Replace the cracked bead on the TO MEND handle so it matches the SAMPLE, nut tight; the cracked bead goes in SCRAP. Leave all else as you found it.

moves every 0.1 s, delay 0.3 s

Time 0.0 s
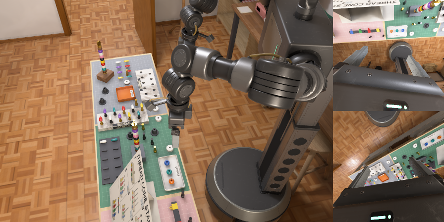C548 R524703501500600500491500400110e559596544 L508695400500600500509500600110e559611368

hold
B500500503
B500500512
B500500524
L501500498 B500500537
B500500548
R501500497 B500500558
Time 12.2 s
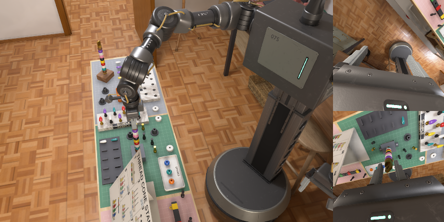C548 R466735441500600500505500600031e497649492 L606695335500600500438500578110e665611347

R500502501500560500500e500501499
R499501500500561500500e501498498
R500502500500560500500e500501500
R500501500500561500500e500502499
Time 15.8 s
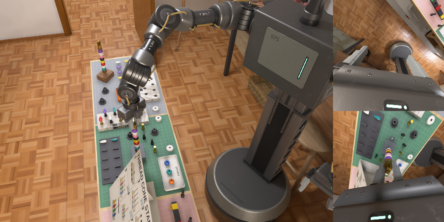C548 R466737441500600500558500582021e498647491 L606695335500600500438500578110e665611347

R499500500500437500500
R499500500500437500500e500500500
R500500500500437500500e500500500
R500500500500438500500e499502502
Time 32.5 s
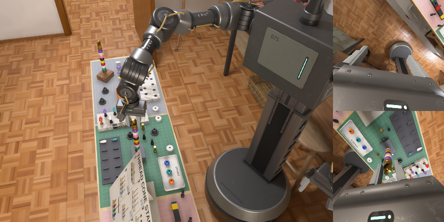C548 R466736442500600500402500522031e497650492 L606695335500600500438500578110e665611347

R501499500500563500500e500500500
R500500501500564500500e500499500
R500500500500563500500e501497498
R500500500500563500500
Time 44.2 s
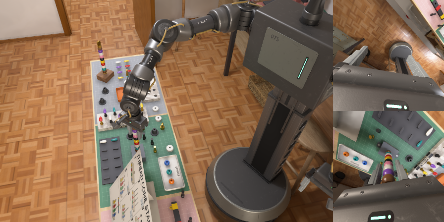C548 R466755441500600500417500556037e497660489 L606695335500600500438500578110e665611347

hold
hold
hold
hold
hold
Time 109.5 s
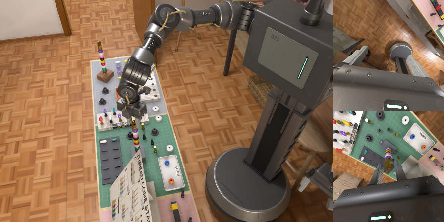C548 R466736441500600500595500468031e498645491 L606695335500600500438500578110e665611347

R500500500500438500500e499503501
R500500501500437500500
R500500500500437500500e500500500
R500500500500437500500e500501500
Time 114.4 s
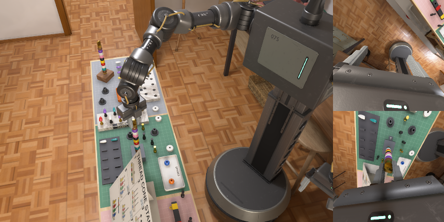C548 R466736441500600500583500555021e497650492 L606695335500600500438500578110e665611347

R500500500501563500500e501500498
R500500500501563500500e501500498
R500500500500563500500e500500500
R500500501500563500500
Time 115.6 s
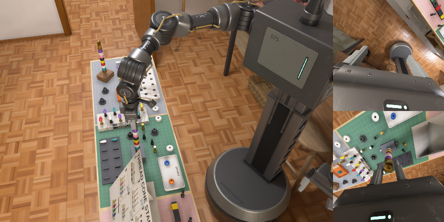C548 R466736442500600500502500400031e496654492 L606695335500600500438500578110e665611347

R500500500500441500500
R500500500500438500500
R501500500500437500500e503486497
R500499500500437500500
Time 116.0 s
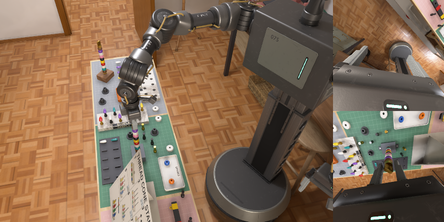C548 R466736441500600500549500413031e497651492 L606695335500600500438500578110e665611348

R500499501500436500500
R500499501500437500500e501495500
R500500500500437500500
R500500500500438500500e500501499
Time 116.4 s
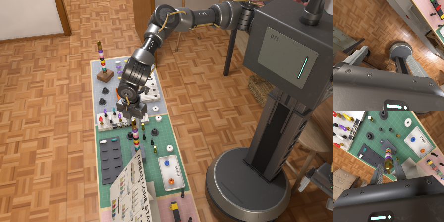C548 R466736442500600500597500477031e498646491 L606695335500600500438500578110e665611347

R500500500500437500500e500501499
R500500500500437500500e499502501
R500500500500436500500e500500500
R500499500500437500500e500500500
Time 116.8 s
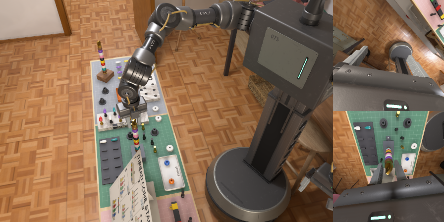C548 R466736441500600500582500557031e498645491 L606695335500600500438500578110e665611347

R500500500500436500500e500500500
R500499500500437500500e500499500
R500500501500437500500e500499500
R500500500500438499500e500500501
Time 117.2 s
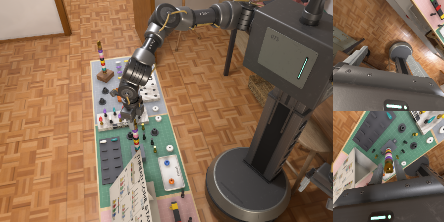C548 R466736441500600500512500599031e498645491 L606695335500600500438500578110e665611347

R500500500500437499500e500501500
R500500500500437500500e500500500
R501500500500437500500e500501500
R500500500500437500500e500501500
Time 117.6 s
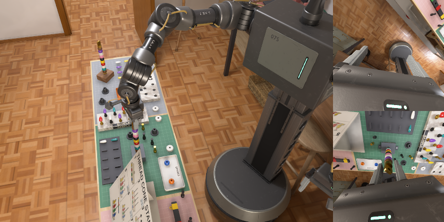C548 R466736441500600500435500576031e498645491 L606695335500600500438500578110e665611347

R500499500500437500500e499501502
R500500501500437500500e499501501
R500500501500438500500e500499500
R500500500500437499500e501499499
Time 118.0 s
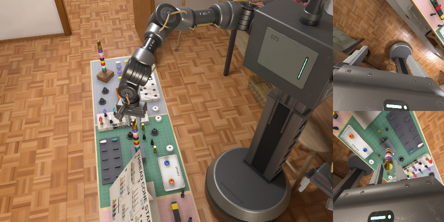C548 R466736441500600500400500502031e498646491 L606695335500600500438500578110e665611347

R500500500500436499500
R500499500500441500500
R500499500500461500500
R501499500500483500500
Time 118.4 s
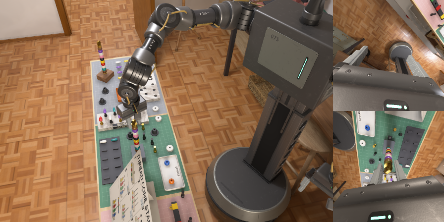C548 R466736442500600500424500435031e498645491 L606695335500600500438500578110e665611347

R500500500
R500500501500500500469
hold
R500500500
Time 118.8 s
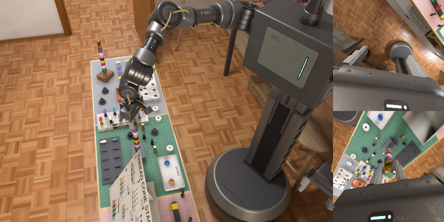C548 R466736441500600500461500408031e499643490 L606695335500600500438500578110e665611347

hold
hold
hold
R500500500499523500500
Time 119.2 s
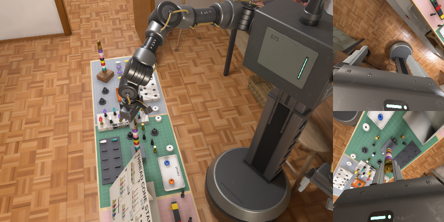C548 R466736442500600500461501408022e499643490 L606695335500600500438500578110e665611347

R500500500499546500500
R500500500500561500500
R500500500500563500500
R500500500500563500500
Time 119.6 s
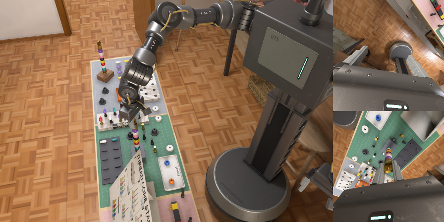C548 R466736442500600500437500422022e498644491 L606695335500600500438500578110e665611347

R500500500500563500500
R500500500500563500500e498506503
R500500500500563501500e499501502
R500500500500563501500e500499500
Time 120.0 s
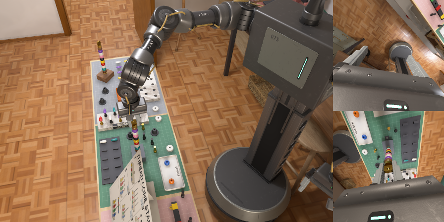C548 R466736441500600500400501495022e497650492 L606695335500600500438500578110e665611347

R500500500500563500500e500500500
R500500500500563500500e500500500
R500500500500563500500e500499500
R500500500500563501500
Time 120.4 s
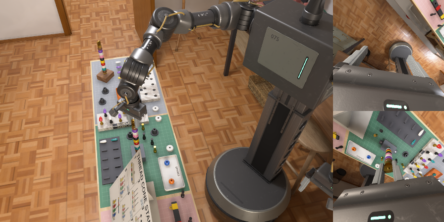C548 R466736442500600500422500562022e497650492 L606695335500600500438500578110e665611347

R500500500500563500500e500502499
R500500500500564500500e500500500
R500500500500564500500e501496499
R500500500500563500500
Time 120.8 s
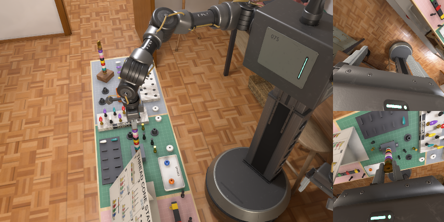C548 R466736441500600500504500600022e496651492 L606695335500600500438500578110e665611347

R500500500500563500500e500500500
R500500500500563500500e500499500
R500500500500563500500e501497498
R500500500500563500500e500500500
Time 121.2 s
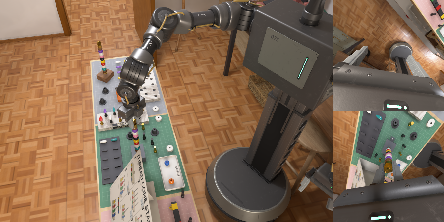C548 R466736441500600500577500564022e496651492 L606695335500600500438500578110e665611347

R500500500500563500500e500500500
R500500501500563500500e500501499
R500500501500563500500e500501499
R500500501500563500500e500500500
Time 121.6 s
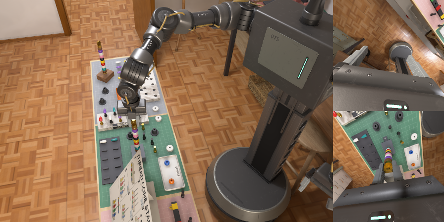C548 R466736441500600500599500486022e497650492 L606695335500600500438500578110e665611347

R500500500500563500500
R500500500500564500500e499508500
R500500500500560500510
R500500500500540500500
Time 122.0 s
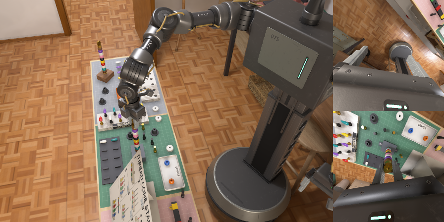C548 R466736442500600500556500417022e497650492 L606695335500600500438500578110e665611347

R500500500500518500500
hold
R501500500500496500500
R500500500500476500500
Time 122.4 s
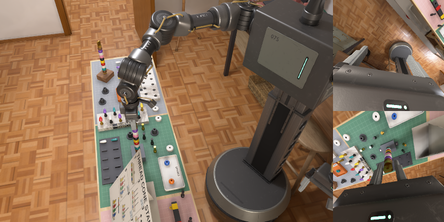C548 R466736441500600500503500400032e496653492 L606695335500600500438500578110e665611347

R500500500500455500500e501489501
R500500500500440500500
R501500501500437500500
R500500500500437500500
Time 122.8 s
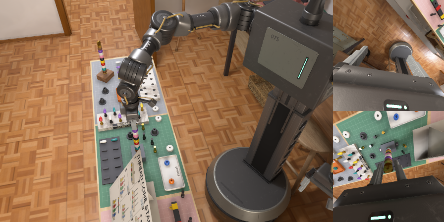C548 R466736441500600500520500402032e496653492 L606695335500600500438500578110e665611347

R500499500500437500500
R500499500500437500500
R500500501500438500500e501494500
R500500501500438500500
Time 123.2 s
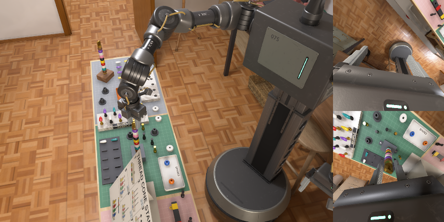C548 R466736441500600500591500458032e497648491 L606695335500600500438500578110e665611347

R500500501500437500500e500500500
R500499500500436500500e500500500
R500500500500437499500e500502499
R500500500500437500500e500500499
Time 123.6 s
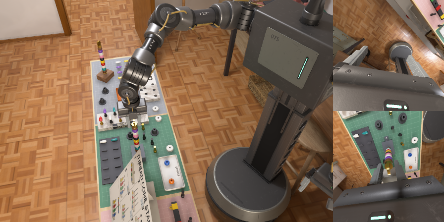C548 R466736442500600500596500529032e498646491 L606695335500600500438500578110e665611347

R500500500500438500500e500500500
R500500500500437500500e500501500
R500500500500437500500e500501500
R500500500500437500500e500500500
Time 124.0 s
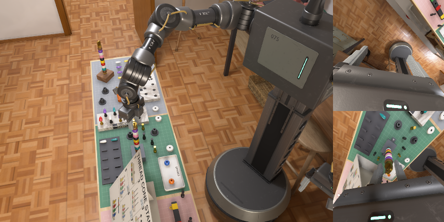C548 R466736441500600500542500591032e498646491 L606695335500600500438500578110e665611347

R500500500500437500500e500499501
R500499500500437500500e500500500
R501499500500437500500e500500500
R500499500500437500500e500499501
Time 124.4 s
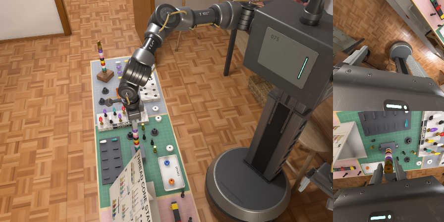C548 R466736441500600500452500588032e498646491 L606695335500600500438500578110e665611347

R500500501500437500500e500499500
R500500501500437499500e500500500
R500500500500437499500e500501500
R500500500500438500500e500500500
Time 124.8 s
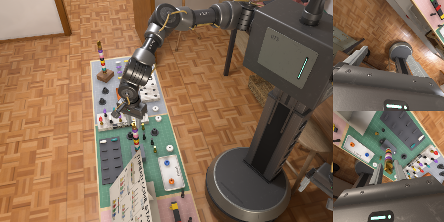C548 R466736441500600500403500523032e498645491 L606695335500600500438500578110e665611347

R500500500500437500500e500499501
R500500500500437500500
R500500500500441500500
R500499500500460500500
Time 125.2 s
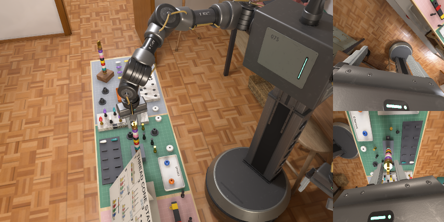C548 R466736442500600500418500443032e498645491 L606695335500600500438500578110e665611347

hold
hold
R500500500500500500468
hold
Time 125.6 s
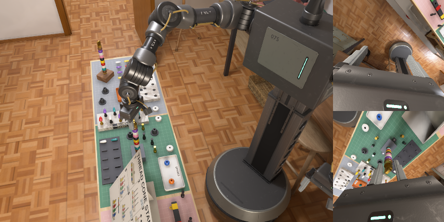C548 R466736441500600500461500408032e499643490 L606695335500600500438500578110e665611347

hold
hold
hold
R500500501
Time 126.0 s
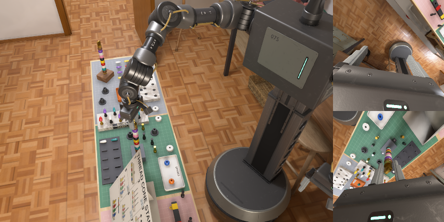C548 R466736441500600500461500408022e499643490 L606695335500600500438500578110e665611347

hold
hold
hold
R500500500500524500500
R500500500500547500500
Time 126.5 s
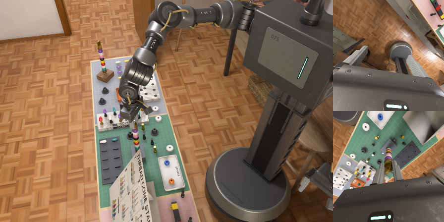C548 R466736442500600500461500408021e499643491 L606695335500600500438500578110e665611347

R500501500500561500500
R500500500500562500500
R500501500500563500500
R500501500500563500500
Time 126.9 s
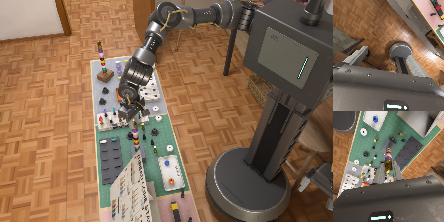C548 R466736442500600500429500429021e498646491 L606695335500600500438500578110e665611347

R500501500500563500500e498507503
R500501500499563500500e499500502
R500501500500563501500
R500500500500563501500e499501502
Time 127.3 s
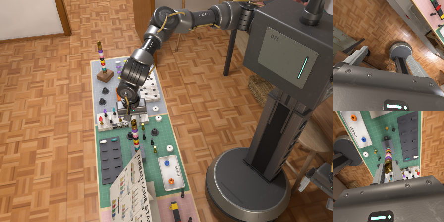C548 R466736442500600501400500505021e497650491 L606695335500600500438500578110e665611347

R499501500500563500500e500500500
R499501500500563500500e500498501
R500501500500563501500e500500500
R500501500500563501500e499501502
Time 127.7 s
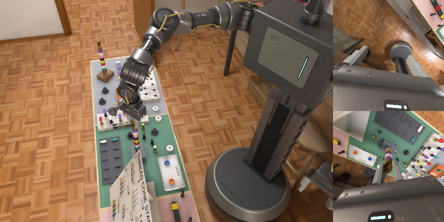C548 R466736442500600500429500570021e497650492 L606695335500600500438500578110e665611347

R499501500500563500500e500502499
R499500500500563500500e500501499
R500501500501563500500e501500498
R500501500501564501500e500499501
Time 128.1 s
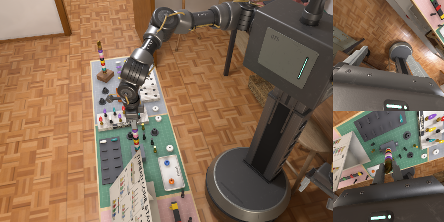C548 R466736442500600500515500599021e496650492 L606695335500600500438500578110e665611347

R500501500500563500500e500500500
R500501500500563500500e500500500
R500501500500562500500e500500500
R500500500500563500500e500500500
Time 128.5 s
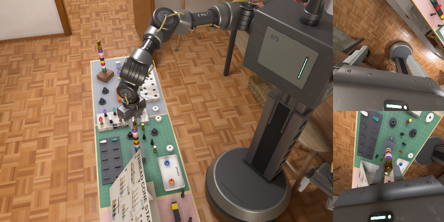C548 R466736441500600500583500555021e497650492 L606695335500600500438500578110e665611347

R500500500500564500500e500500500
R500501500500564500500e500500500
R500501500500563500500e500500500
R500501501500562500500
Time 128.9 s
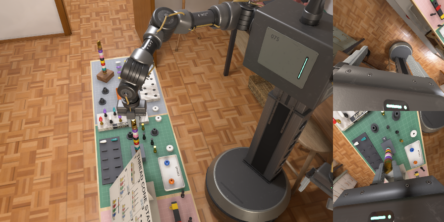C548 R466736441500600500597500476021e497650492 L606695335500600500438500578110e665611347

R500500500500562500500e499508500
R499500500500559500510
R500500500500540500500
R500500501500519500500
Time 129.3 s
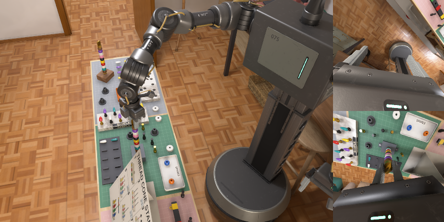C548 R466736441500600500556500417021e497650492 L606695335500600500438500578110e665611347

hold
R500500500500497500500
R500500500500477500500
R500499500500457500500e502489498
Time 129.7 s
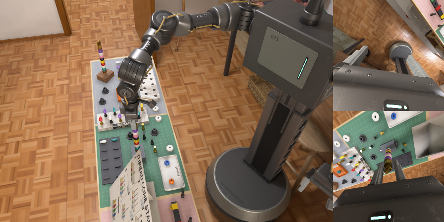C548 R466736442500600500503500400031e496653492 L606695335500600500438500578110e665611347

R500498500500443500500
R501497500500441500500
R501498500500440500500
R500498500500440500500
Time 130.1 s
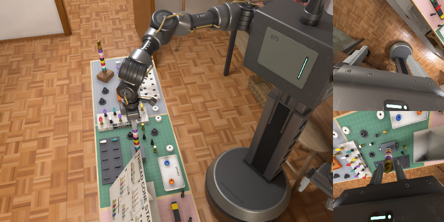C548 R466736442500600500538500407031e497650492 L605695335500600500438500578110e665611347

R500499501500439500500
R499498500500439500500
R500498500500439499500e502495498
R500498500500440500500e500500500
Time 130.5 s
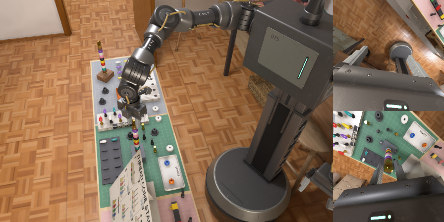C548 R466736442500600500592500462031e497646491 L606695335500600500438500578110e665611347

R500499500500441500500e499502502
R500499501500440500500
R500498500500440500500e500499500
R500498500500440500500
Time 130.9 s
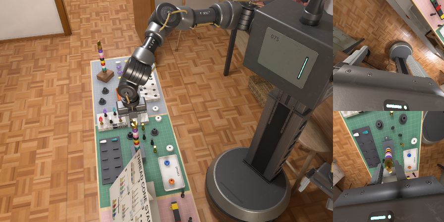C548 R466735441500600500592500540031e498645491 L606695335500600500438500578110e665611347

R500498500500440500500e500499501
R500498500500439500500e500500500
R500498500500440500500e499502501
R500499501500440500500e499501502
